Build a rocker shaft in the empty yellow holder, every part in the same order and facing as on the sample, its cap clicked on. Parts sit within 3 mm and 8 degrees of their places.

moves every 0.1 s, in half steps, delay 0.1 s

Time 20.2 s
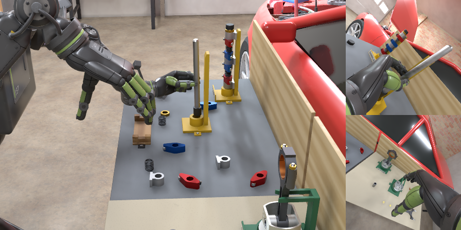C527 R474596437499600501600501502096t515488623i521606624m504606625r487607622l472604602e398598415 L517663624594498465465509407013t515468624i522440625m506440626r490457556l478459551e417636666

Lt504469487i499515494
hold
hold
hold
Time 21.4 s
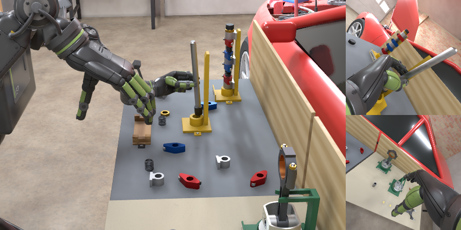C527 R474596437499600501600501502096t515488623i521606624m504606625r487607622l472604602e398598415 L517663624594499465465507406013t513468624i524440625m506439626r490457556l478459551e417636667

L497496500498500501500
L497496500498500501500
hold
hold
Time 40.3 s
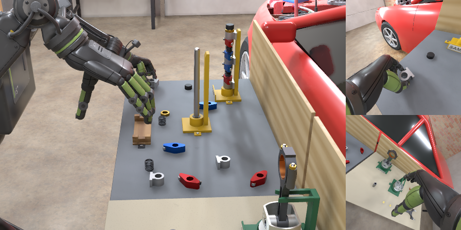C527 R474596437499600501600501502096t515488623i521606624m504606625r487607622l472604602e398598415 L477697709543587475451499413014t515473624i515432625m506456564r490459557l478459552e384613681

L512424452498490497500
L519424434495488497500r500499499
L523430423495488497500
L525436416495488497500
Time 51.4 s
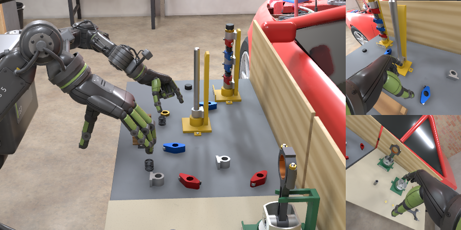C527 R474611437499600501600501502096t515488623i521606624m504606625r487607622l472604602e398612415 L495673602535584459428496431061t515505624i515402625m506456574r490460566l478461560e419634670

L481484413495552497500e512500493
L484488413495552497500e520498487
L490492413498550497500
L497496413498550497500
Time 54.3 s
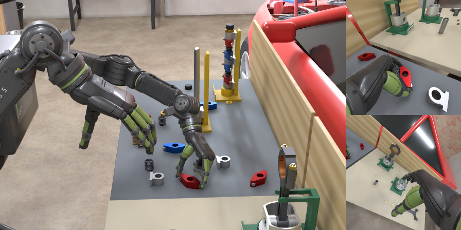C527 R474611437499600501600501502096t515488623i521606624m504606625r487607622l472604602e398612415 L510701536467587463425500566047t515495624i515411625m506456574r490460566l478461560e452650622

Lt500488500i501510500m500500497r500500497l501499498
Lt500481500i501517500
Lt500481499m500500497r500500497l501499497
L497496502t500481499i501519499m500500497r500500497l501500497
L497484502m500500497r500500497
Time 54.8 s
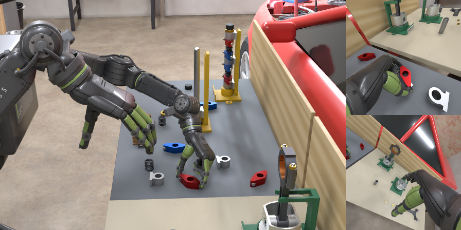C527 R474611437499600501600501502096t515488623i521606624m504606625r487607622l472604602e398612415 L510701536467587463425500566044t515493625i515412625m506456571r490460564l479460558e452650622

L499468506498498501500m500500497r500500497l500500498
L500454523499490508500m500500497r500500497l500500498
L498446542500480516500e500460541
L496444565502468522500t502481499m500500497r500499497l500499498
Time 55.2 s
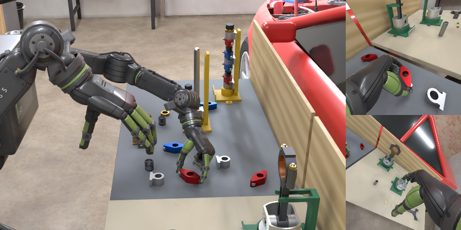C527 R474611437499600501600501502096t515488623i521606624m504606625r487607622l472604602e398612415 L510696538466586462423498563044t515493625i514412625m506456568r490460560l479460555e453647625

L494444582503460523500
L492448589505454522500m500500497l500499498
L489448588506452521500
L488450587507452518500m500499498r500499499l500499499
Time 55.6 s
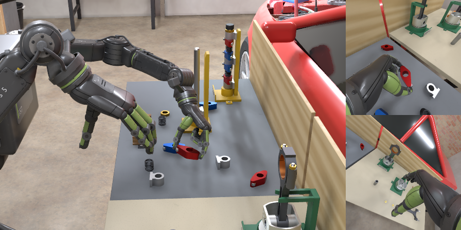C527 R474611437499600501600501502096t515488623i521606624m504606625r487607622l472604602e398612415 L509684554465581454409483539044t515493625i514412625m506456564r490459557l479459552e449637640

L488452587510450515500e465446559
L486452585512450511500e464446552
L485450584513450507500r499499499e465450546
L484452579515450506500e464456539
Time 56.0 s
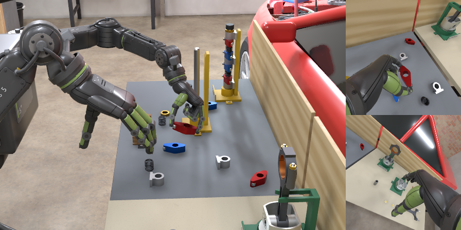C527 R474611437499600501600501502096t515488623i521606624m504606625r487607622l472604602e398612415 L507674572475581448404472503044t515493625i514412625m506455563r490458557l478458551e440626654

L483452578517450505500e468462531
L483450575516450500500e468464528
L485450571516450498500e472466522
L485450568516450498500e477468516
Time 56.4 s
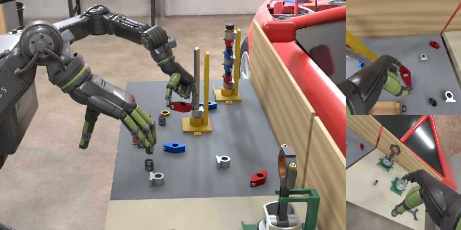C527 R474611437499600501600501502096t515488623i521606624m504606625r487607622l472604602e398612415 L504664589492587451411472464044t515493625i514412625m506455563r490458556l478458551e433617662

L484452567516450498500e483470508
L486450562515450493500e487472506
L486450560515450490500e491474502
L488450556514450489500e496476498
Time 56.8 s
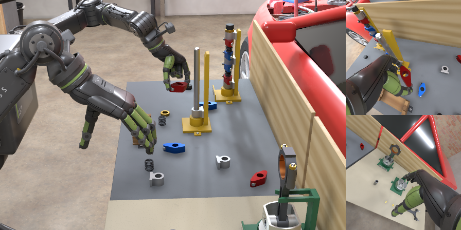C527 R474611437499600501600501502096t515488623i521606624m504606625r487607622l472604602e398612415 L502654604513591462430481431044t515493625i514412625m506455563r490458556l478458551e428611664

L490448552512450490500e501476494
L491448546511450488500e507472487
L494446541510452487500
L500442536507452484500t500481498i502519499r500499500
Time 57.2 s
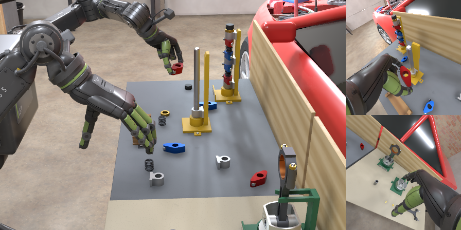C527 R474611437499600501600501502096t515488623i521606624m504606625r487607622l472604602e398613415 L501644616532592479460493409044t515493625i514412625m506455563r490458556l478458551e428606663

L505438529505452483500e517464473
L512440516504458486500e517446463
L518444503502466490500e516440456
L517456496501478494500e513452462
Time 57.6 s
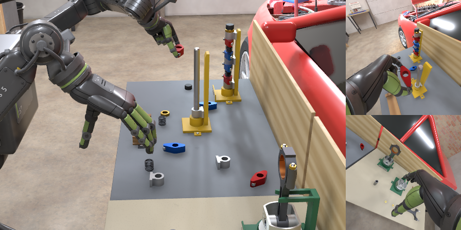C527 R474611437499600501600501502096t515488623i521606624m504606625r487607622l472604602e398612415 L503631623547588496493500400044t514493624i515412625m506455563r490457556l478458551e431598658

L512470493500488497500e510468471
L506484498500494497500
L501494502
hold
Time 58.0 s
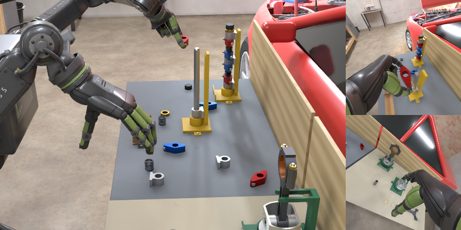C527 R474611437499600501600501502096t515488623i521606624m504606625r487607622l472604602e398612415 L506624622550587503505501400044t514493624i515412625m506455563r490457556l478458551e433590652

Lt502481499
hold
hold
L511500504e499490493
L525500506497502500500e502484486
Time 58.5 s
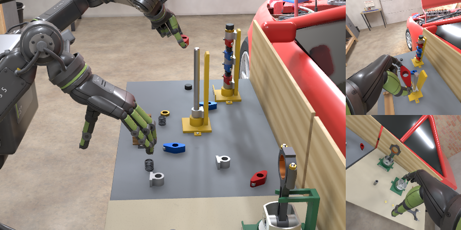C527 R474611437499600501600501502096t515488623i521606624m504606625r487607622l472604602e398612415 L506624622550586503505501400044t515493624i515412625m506455563r490457556l478458551e433590652

L541500506e509490483
L546504507497502500500
L535514505
L517518505
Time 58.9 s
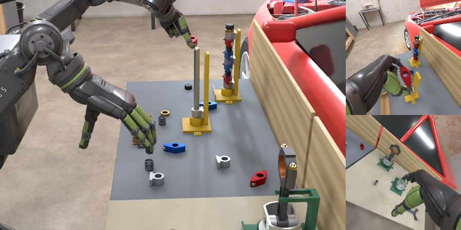C527 R474611437499600501600501502096t515488623i521606624m504606625r487607622l472604602e398612415 L515625622550587501504499400044t515493624i515412625m506455563r490457556l478458551e435589648

L502520503
L497520502499500498500
L497530502
L498544501
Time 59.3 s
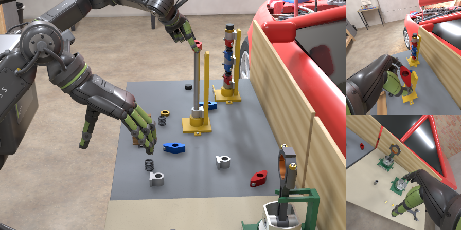C527 R474611437499600501600501502096t515488623i521606624m504606625r487607622l472604602e398613415 L517630623550586500503499400044t515493624i515412625m506455563r490457556l478458551e437591648

L498566501e508524507
L497584502t503481499e509528505
L497592502e512544508
L497594502
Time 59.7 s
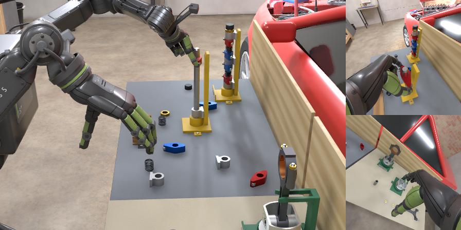C527 R474611437499600501600501502096t515488623i521606624m504606625r487607622l472604602e398612415 L517644623550586500503499400044t515493624i515412625m506455563r490457556l478458551e438596649

L497594502
L497594502
L497592502e513540497
L497588502e515536490
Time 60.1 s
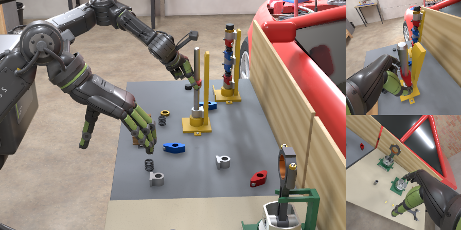C527 R474611437499600501600501502096t515488623i521606624m504606625r487607622l472604602e398613415 L517665623550586500503498400044t516493625i515412625m506455563r490457556l478458551e441607650

L498572501
L497554502t500481498
L497534502
L498522501t500486499i501514499
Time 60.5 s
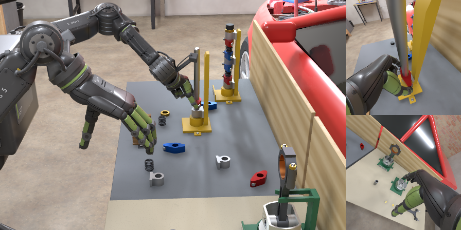C527 R474611437499600501600501502096t515488623i521606624m504606625r487607622l472604602e398613415 L517681623550586500503498400044t516493625i515412625m506455563r490457556l478458551e444614649

L498512501t500495500i500505500e501518502
Lt501501500i500499500e498510504
L498498504t501503500i500497500
Lt500505500i500495500
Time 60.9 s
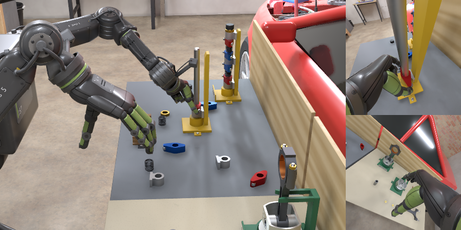C527 R474611437500600501600500502096t515488623i521606624m504606625r487607622l472604602e398612415 L517684623550586500503498400046t516494624i515411625m506455563r490457556l478458551e444617649

L498498501t499507500i500493500m500501505r500501502l500501501
Li500496500m500501506r500502506l501502505
Lm500500506r500501504l500501504
L496496501m500500506r500501503l500501503
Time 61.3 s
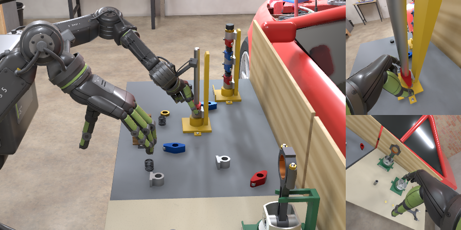C527 R474611437499600501600501502096t515488623i521606624m504606625r487607622l472604602e398613415 L517684623550586500503498400056t516501624i515405625m506456566r490458558l478459553e444617649

L487490503m500500506r500500502l500500502
L477482503
L470478504500508500500r500500502l501500502
L467480503498518501500r500500502
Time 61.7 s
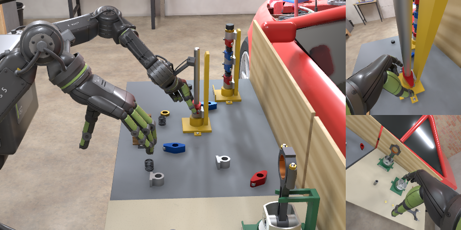C527 R474611437499600501600501502096t515488623i521606624m504606625r487607622l472604602e398613415 L515682623550586500503498400056t516502624i515405625m506456574r490459562l478460557e443616651

L466486509497530502500r500500502l500500502
L468492515495540507500t499494500i500506500r500501503l500501502
L468498518493546508500t499488500i500513500e434492558
L468502518491548507500t500488500i500512500e427498559
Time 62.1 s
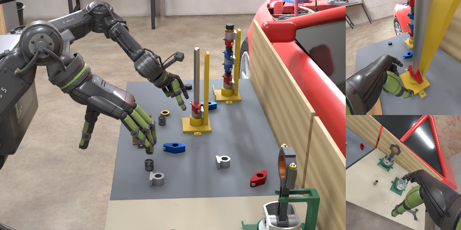C527 R474611437499600501600501502096t515488623i521606624m504606625r487607622l472604602e398613415 L508680624547588488482496402055t515501624i515406625m506456574r490459565l478461559e434614660

L465504517491548507500t500489500i500512500e423504554
L467506519491548505500t500490500i500505500
L464510519493548503500t500497500i500505500
L464508519493550501500t500498500i500503500
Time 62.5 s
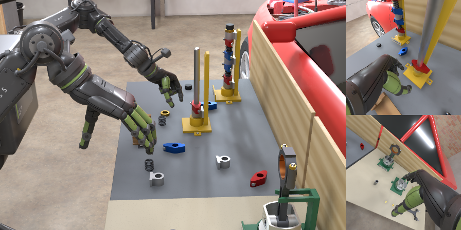C527 R474611437499600501600501502096t515488623i521606624m504606625r487607622l472604602e398613415 L500681627534588468449488415033t515487624i515421625m506456574r490460566l478461560e417615672

L464510516495550497500t500498500
L464512513498548491500t500496500i500504500r500500499
L463516509503546488500t500498500i500501500r500499500
L467518506507546484500t501494499i501506499m500500499r500500499l501500499
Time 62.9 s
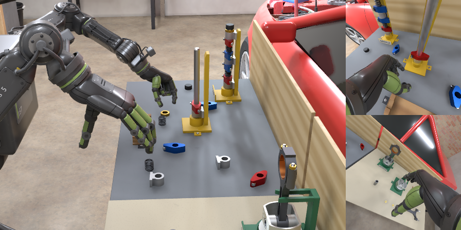C527 R474611437499600501600501502096t515488623i521606624m504606625r487607622l472604602e398613415 L492684630522586455422487439028t515483624i515424625m506456574r490460566l478461560e401620679

L474518503507540484500t500500499i500499500m500500501r500500501l501500500
L482520499506534488500t500501500
L489516499503524495500m500500501
L494510499502516499500
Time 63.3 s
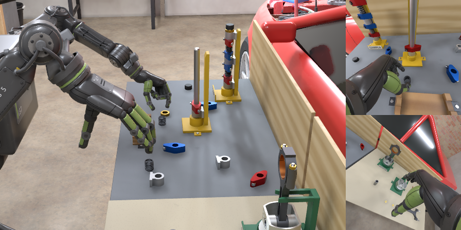C527 R473611437499600501600501502096t515488623i521606624m504606625r487607622l472604602e398613415 L486688630517587453406499465025t515481624i515426625m506456575r490460566l479461559e391623681

L497504500
L498502501500502500500
hold
hold
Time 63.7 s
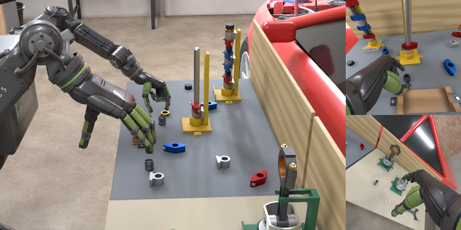C527 R474611437499600501600501502096t515488623i521606624m504606625r487607622l472604602e398613415 L486689630514587452404500472027t515483624i515425625m506456575r490460567l479461560e391623681

hold
hold
hold
L500498497
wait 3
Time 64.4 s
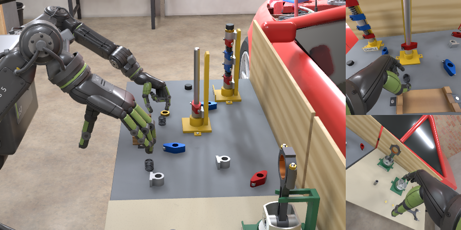C527 R474611437499600501600501502096t515488623i521606624m504606625r487607622l472604602e398613415 L486689630514587452404500471027t515483624i515425625m506456575r490460567l479461560e391623681

L504508499
L510520497t500494500i500505500
L513532497500502500500
L513538497i500505500
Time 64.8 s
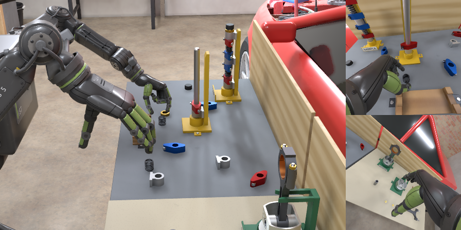C527 R473611437500600501600500502096t515488623i521606624m504606625r487607622l472604602e398613415 L487692629514587452404500472026t515482624i515425625m506456575r490460567l479461560e393623680

L506534498t500496500i500505500
L502524499t500496500i500505500
L500512500t500496500i500505500
Lt500496500i500505500
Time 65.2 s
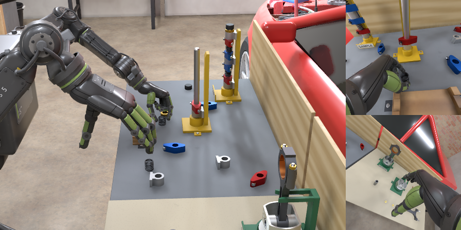C527 R474611437499600501600501502096t515488623i521606624m504606625r487607622l472604602e398613415 L489699629513587452404500472016t515475624i515432625m506456575r490460567l479461560e398624679

L498498501t500496500i500505500
Lt500498499i500503499m500500499r500500499
Lt500493498i501507498m500500498r500500498l500499498
Lt501489497i502511497m500500497r500500497l500500497
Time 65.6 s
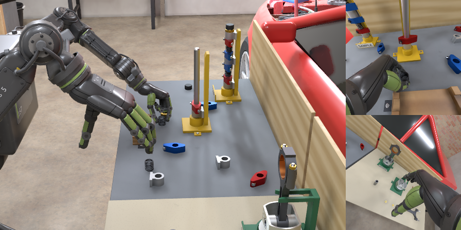C527 R474611437499600501600501502096t515488623i521606624m504606625r487607622l472604602e398613415 L488699629514587452404500472013t515473625i515435626m506456575r490460566l479461560e398625679

L500496500m500500497r500500497l501500497
L500484500t501488497i501511497m500500497r500500497l501500497
L500468500500498500500m500500497r500500497
L504442499497494500500m500500497r500500497l500500498
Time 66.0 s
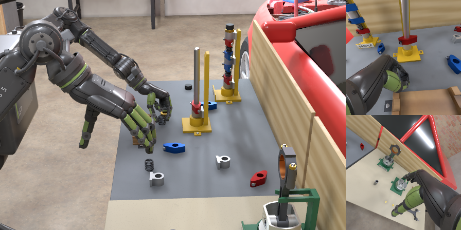C527 R474611437499600501600501502096t515488623i521606624m504606625r487607622l472604602e398613415 L489698629514587452404500472012t515473624i516436625m506456571r490460563l479461556e398624679

L510418500494488499500m500500497r500500497l500500498
L517404502493482501500
L523400500491480502500m500500497r500499497l500499498
L526398500490476503500
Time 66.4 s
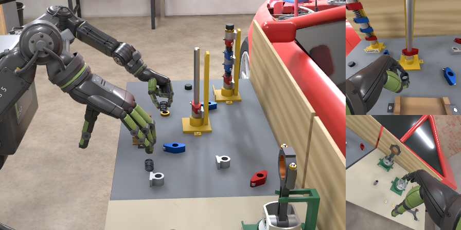C527 R473611437499600501600501502096t515488623i521606624m504606625r487607622l472604602e398613415 L491683629518585451407499464012t515473624i515436625m507456568r490460560l479461554e394622680

L528398500493474503500e515474496
L528398503493470503500m500500497r500499498l500499499e525468493
L528396506495468504500e531468491
L525396506500466503500e534462488
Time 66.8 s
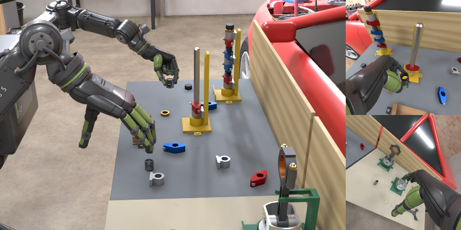C527 R474611437499600501600501502096t515488623i521606624m504606625r487607622l472604602e398612415 L497660629526583450416494447012t515473624i515436625m507456565r490459557l479460552e397618679

L522396505502464503500m500499499r499498499l500499499e540454483
L519396505507462502500e545446477
L518400501511462501500
L520414497513466500500
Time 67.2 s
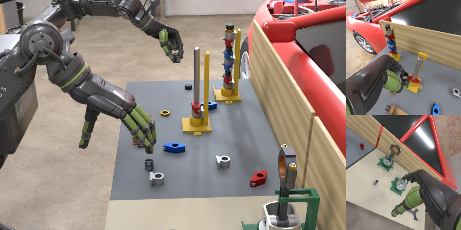C527 R474611437499600501600501502096t515488623i521606624m504606625r487607622l472604602e398612415 L502638631536584460433493426012t515473624i515436625m507455563r490457556l478458551e405608676

L521434491513470500500
L520458489507480499500
L515476490503488500500
L507492497
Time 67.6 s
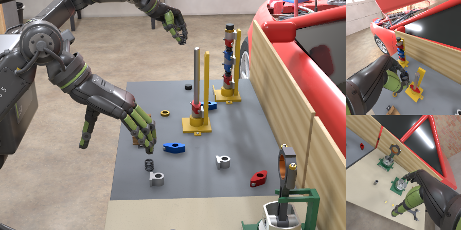C527 R474611437499600501600501502096t515488623i521606624m504606625r487607622l472604602e398612415 L507624629544586475450500413012t515473624i515436625m507455562r490457556l478458551e415598669

hold
hold
hold
hold
hold
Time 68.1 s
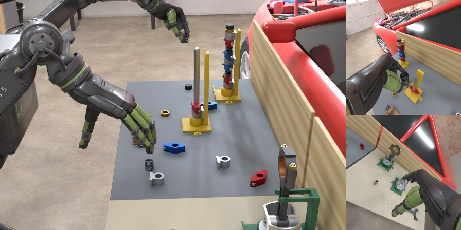C527 R474611437499600501600501502096t515488623i521606624m504606625r487607622l472604602e398612415 L509623629544587476452500412012t515473624i515436625m507455562r490457556l478458551e417597667

hold
L497498502
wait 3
L512498496
L525500490501502502500
L540500483e530484473
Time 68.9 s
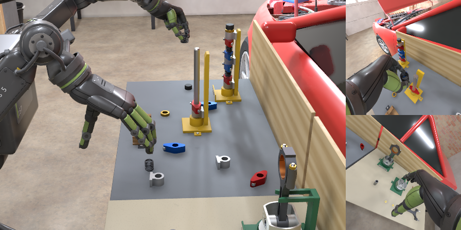C527 R474611437499600501600501502096t515488623i521606624m504606625r487607622l472604602e398612415 L509623629544587476452500412012t515473624i515436625m507455562r490457556l478458551e418596667

L545502479500502503500
L532510485
L513518494500502500500
L503522500
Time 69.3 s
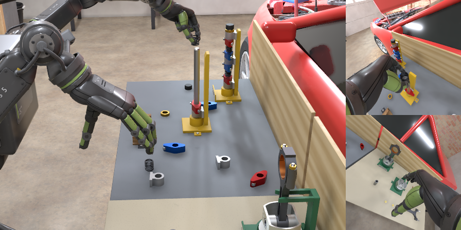C527 R474611437499600501600501502096t515488623i521606624m504606625r487607622l472604602e398613415 L518624625541588476451499413012t515473624i515436625m507455562r490457556l478458551e424594661

L497522502
L497534502
L500548503
L500568503e503522507
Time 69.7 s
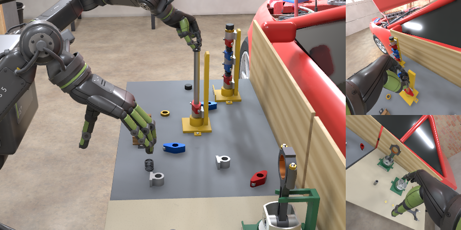C527 R474611437499600501600501502096t515488623i521606624m504606625r487607622l472604602e398613415 L518630624542588476450500413012t515473624i515436625m507455562r490457556l478458551e425597662

L497586502e503526507
L497594502e507530505
L497596502
L497594502
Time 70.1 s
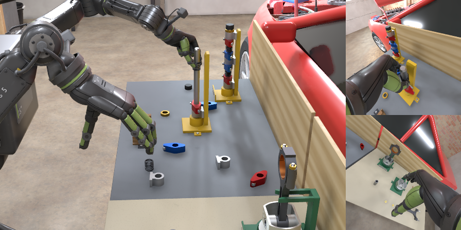C527 R474611437499600501600501502096t515488623i521606624m504606625r487607622l472604602e398613415 L519648625541588476450499413012t515473624i515436625m507455562r490457556l478458551e426603664

L497594502
L497584502e513530497
L497570502e512522496
L497548502
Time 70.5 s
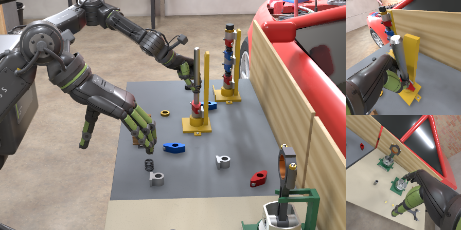C527 R474611437499600501600501502096t515488623i521606624m504606625r487607622l472604602e398613415 L519668625541588476450499413012t515473624i515436625m507455562r490457556l478458551e429610664

L497530502t500491498i502508498
L497514502t500497499i501503499
L497506502t500501500i500499500
Lt500503500i499497500
